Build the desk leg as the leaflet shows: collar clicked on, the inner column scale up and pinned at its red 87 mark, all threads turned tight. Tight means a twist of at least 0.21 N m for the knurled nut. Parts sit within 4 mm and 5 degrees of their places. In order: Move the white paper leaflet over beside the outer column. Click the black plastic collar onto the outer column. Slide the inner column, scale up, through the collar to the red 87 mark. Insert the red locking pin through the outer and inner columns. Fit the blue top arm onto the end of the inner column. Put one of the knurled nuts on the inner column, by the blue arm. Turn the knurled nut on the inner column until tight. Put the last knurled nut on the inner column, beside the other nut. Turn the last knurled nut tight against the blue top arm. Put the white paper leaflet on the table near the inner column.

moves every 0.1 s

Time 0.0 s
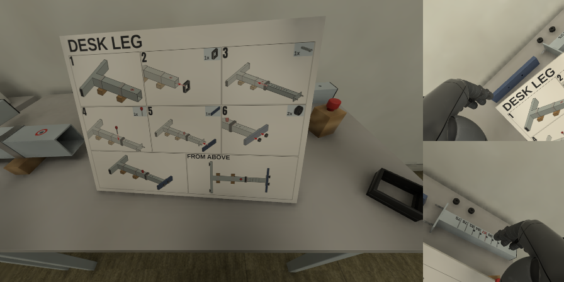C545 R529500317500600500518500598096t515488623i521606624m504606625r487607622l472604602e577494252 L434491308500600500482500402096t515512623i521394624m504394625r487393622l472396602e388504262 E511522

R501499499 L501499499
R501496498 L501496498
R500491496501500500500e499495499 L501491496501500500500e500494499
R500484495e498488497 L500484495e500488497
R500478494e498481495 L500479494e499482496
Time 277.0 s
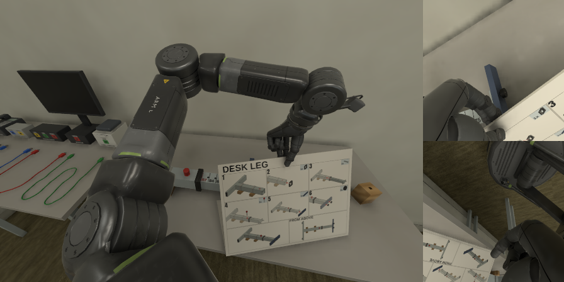C538 R596606230465498594462592487027t515518624i515576625m507544574r490540566l479539559e578587124 L551584329498593463512463408000t516460624i524447625m509447624r490457556l478459551e480524347 E550537

L495497503502498501500
L495498504501498500500
L496500506499499499500
hold
L499500503499500500500
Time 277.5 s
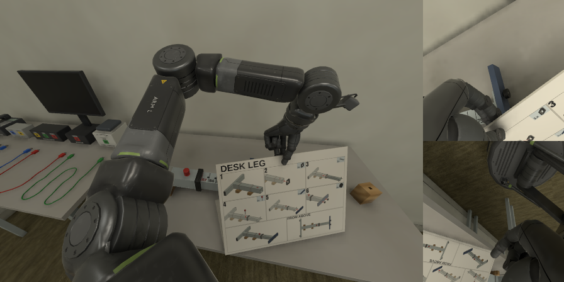C538 R596606230465498594462592487027t515518624i515576625m507544574r490540566l479539559e578587124 L549584331499593463514464408000t516460624i524447625m509447624r490457556l478459551e478524348 E550537

hold
hold
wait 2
L499500500t501483493i498507497m497511494
Lt500494498i499502499m499503498
Lt500501500i500499500m500499500
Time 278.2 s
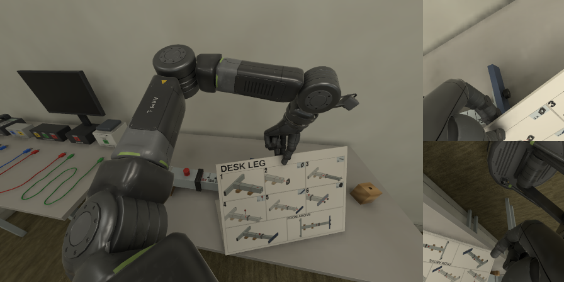C538 R596606230465498594462592487027t515518624i515576625m507544574r490540566l479539559e578587124 L549584331498593463514463408000t516460624i524447625m509447624r490457556l478459551e478524348 E550537

Lt500501500i500499500m500499500
Lt500502500i500499500m500499500
Lt500502500i500498500m500498500
Lt500506500i500494500m500494500r500501501l500501501
Lt499511500i500489500m499488500r500501502l501502503
Lt499511500i500489500m499488500r500502506l501502505
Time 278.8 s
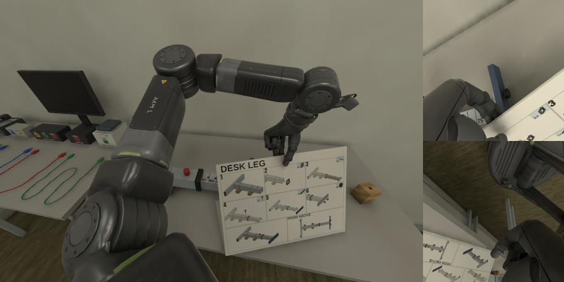C538 R596606230465498594462592487027t515518624i515576625m507544574r490540566l479539559e578587124 L549584331498593463514463408018t516469624i524437625m509436625r490458557l479460553e478524348 E550537

Li500492500m498492500r500501504l500501504
hold
Lr500500502l500500502
L499498502
L500489505m499500500r500500502l501500502
L500479509r500500502
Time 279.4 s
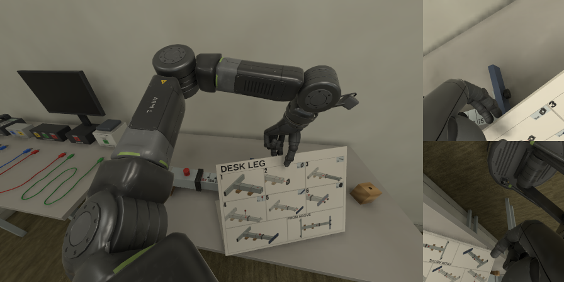C538 R596606230465498594462592487027t515518624i515576625m507544574r490540566l479539559e578587124 L549583332498593463514463408029t515475624i524431625m507431625r490459563l478461557e478524348 E550537

L500470511r500500502l500500502
L500466512r500500502l500500502
L500460509r500500502e498484492
L500456504e500480489
L499462500e500479488
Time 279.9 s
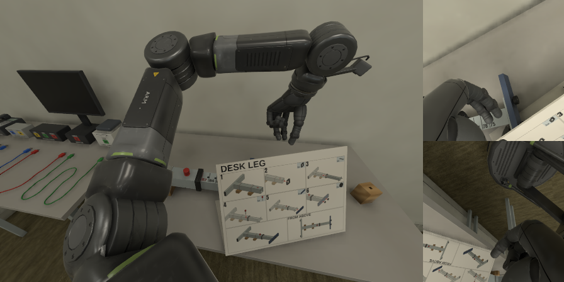C538 R596605230465498594462592487027t515518624i515576625m507544574r490540566l479539559e578587124 L550565336498593463514463408029t515475624i524431625m506431625r490459566l478461560e476517345 E550537

L499472500e499481489
L499485500e499488493
L499493501e500495497
Le500499499
hold
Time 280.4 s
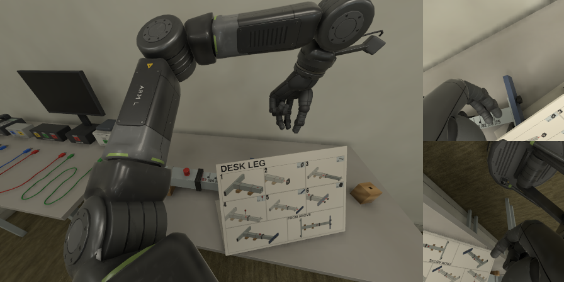C538 R596605230465498594462592487027t515518624i515576625m507544574r490540566l479539559e578587124 L550557336498593463514463408029t515475624i524431625m506431625r490459566l478461560e476512342 E550537

hold
hold
hold
hold
hold
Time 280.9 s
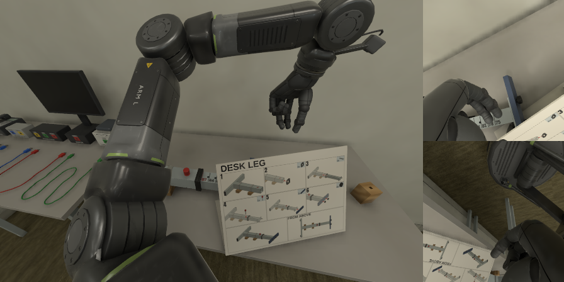C538 R596605230465498593462592487027t515518624i515576625m507544574r490540566l479539559e578587124 L550557336498593463514463408029t515475624i524431625m506431625r490459566l478461560e476512342 E550537

hold
hold
hold
hold
hold
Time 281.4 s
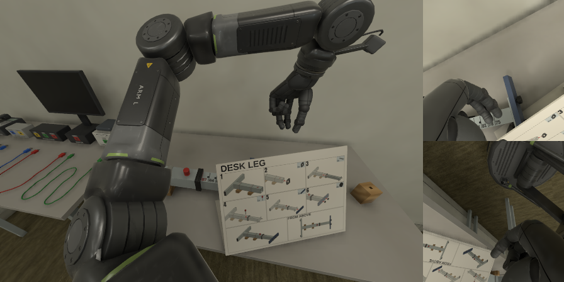C538 R596605230465498593462592487027t515518624i515576625m507544574r490540566l479539559e578587124 L550557336498593463514463408029t515475624i524431625m506431625r490459566l478461560e476512342 E550537

done
